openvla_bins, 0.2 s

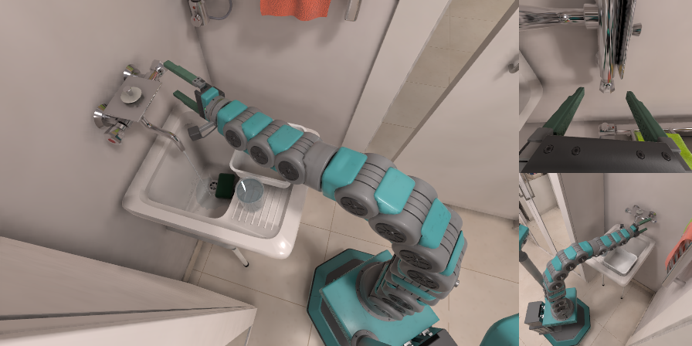R -212 -229 659, -78 -56 29, 3 -50 -87, 80. Camera 1466, -6 -45 -89

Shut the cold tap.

108 112 135 140 123 127 255
